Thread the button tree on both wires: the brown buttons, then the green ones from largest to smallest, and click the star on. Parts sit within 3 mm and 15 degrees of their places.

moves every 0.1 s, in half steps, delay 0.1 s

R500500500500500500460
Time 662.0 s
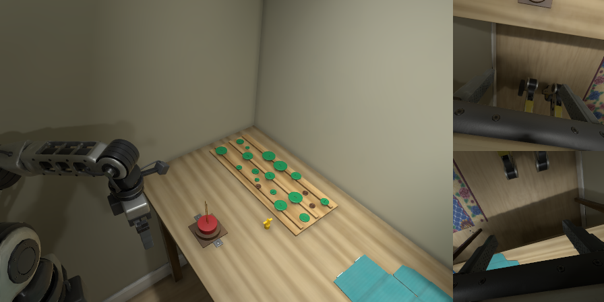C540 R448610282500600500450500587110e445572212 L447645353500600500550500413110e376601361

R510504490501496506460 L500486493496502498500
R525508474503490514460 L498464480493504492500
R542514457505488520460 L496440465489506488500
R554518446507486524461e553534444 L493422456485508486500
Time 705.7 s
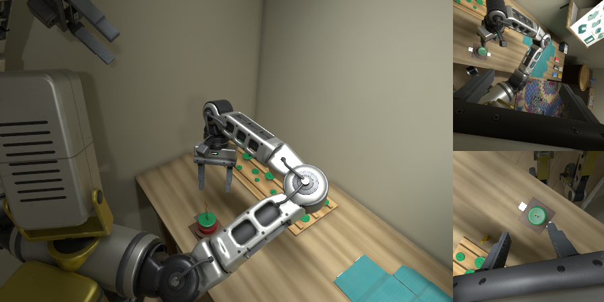C540 R492647387494595468402500518062e539607348 L450545372568570480541441431110e376568378

R576528581521546493500e510516494
R576534581522550490500e510516497
R576538581523554487500e505514501
R576540581522556485500e503512505
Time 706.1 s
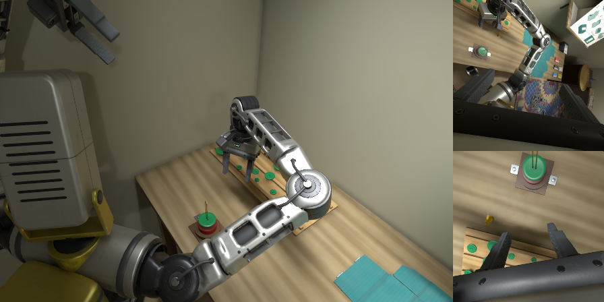C540 R508652404491598485414500550062e540609347 L450545372568571480541441431110e376568378

R577542578521558481500e498510513
R577540578520558479500e492508523
R577538578518556478500e489514534
R577538578515554478500
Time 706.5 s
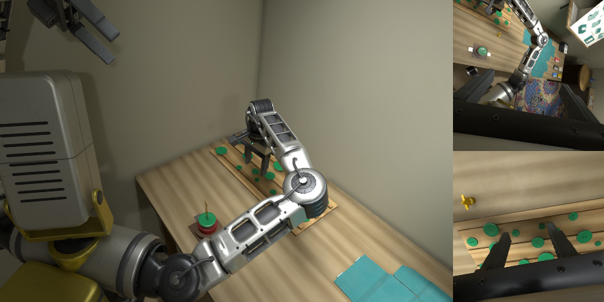C540 R525660421501600501442500581062e540611349 L450545372568570480541441431110e376568378

R577540578510552478500
R574538573509548479500
R568534567507540480500
R559532559504530484500
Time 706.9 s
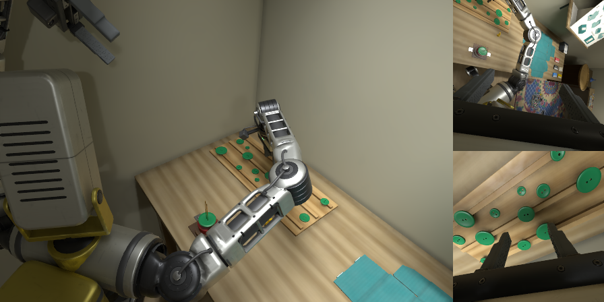C540 R541668437517598504475500597062e534614361 L450545372568570480541441431110e376568378

R549532550503522489500
R536532539502516492500
R525528527501508495500
R514520517501502497500
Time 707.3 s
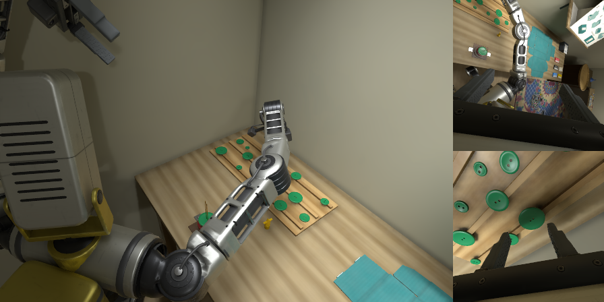C540 R550674446525597502491500600062e525620373 L450545372568571480541441431110e376568378

R507510508
hold
hold
hold
hold
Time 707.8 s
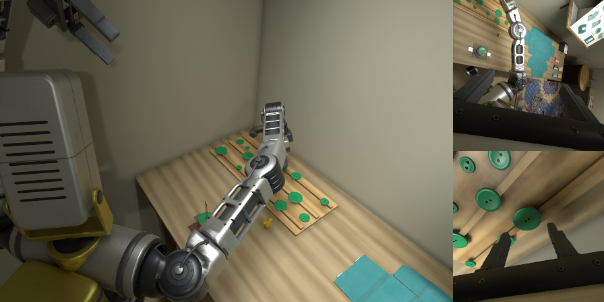C540 R552676448525597502491500600062e523623376 L450545372568570480541441431110e376568378

R501518502
R501536502
R501538502
R500526500
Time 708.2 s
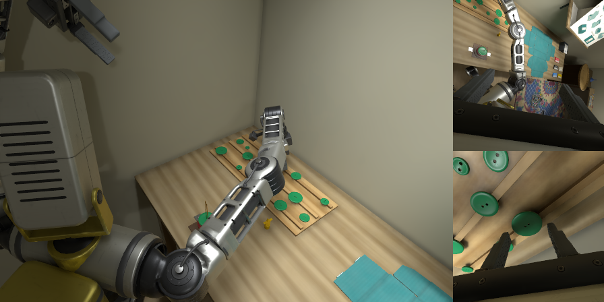C540 R552681448525597502491500600062e523625376 L450545372568570480541441431110e376568378

hold
R500504500
hold
hold
R500500500500502500485
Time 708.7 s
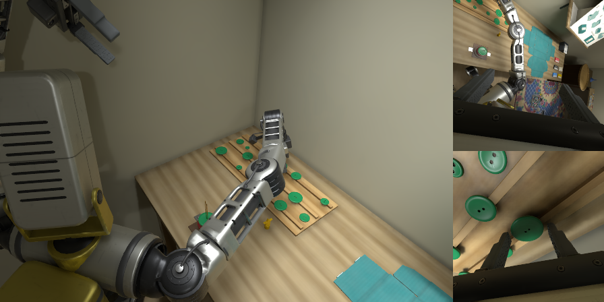C540 R552683448526597503491500600062e523627376 L450545372568570480541441431110e376568378

hold
R500500500500500500500
hold
R500496500500500500495
R499476498
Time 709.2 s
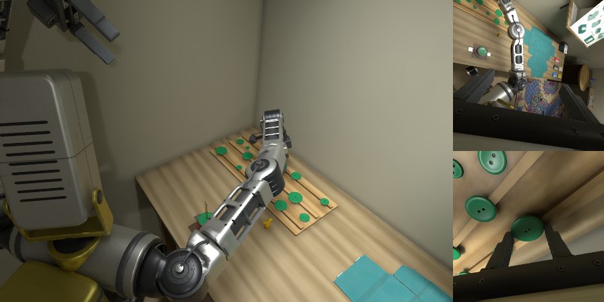C540 R552683448526597502491500600052e523627376 L450545372568570480541441431110e376568378

R493454495
R478442478
R460440458
R443448440500498500500
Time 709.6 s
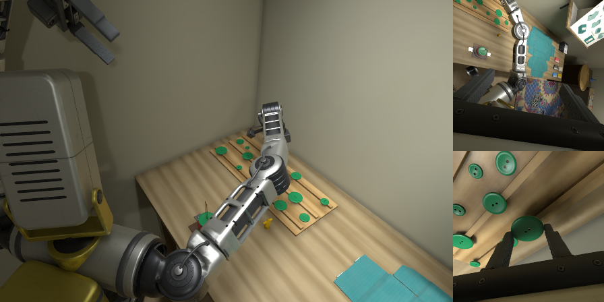C540 R549673445526597503491500600052e525621373 L450545372568570480541441431110e376568378

R433458430e540450433
R428464426498498501500
R427466424
R427466424
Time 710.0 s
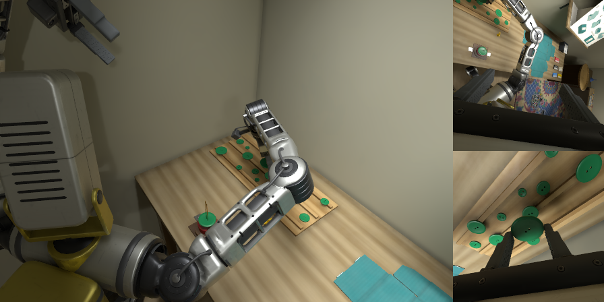C540 R534664430526596503490499599052e534611359 L450545372568570480541441431110e376568378

R427466424498498501500
R427466424
R427468424
R428468426498498501500e501474469
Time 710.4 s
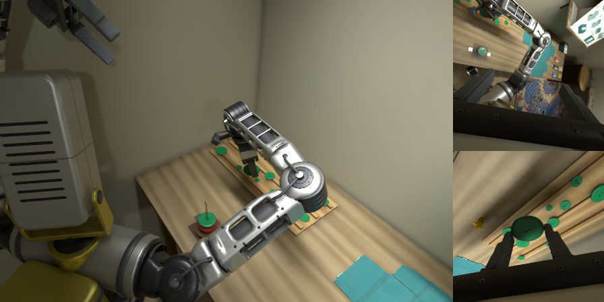C540 R519656414526596504489499599052e538606349 L450545372568570480541441431110e376568378

R426466427e496470472
R425468425e494472478
R427476424e492476482
R430486430498498501500e490478487
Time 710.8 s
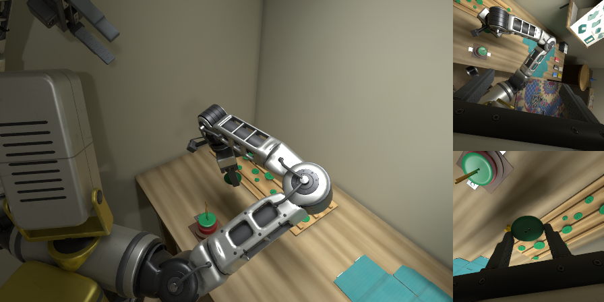C540 R503650398526596504488499599052e538600343 L450545372568570480541441431110e376568378

R436496435e489480493
R443504445e490482499
R453510453e489484501
R464510465
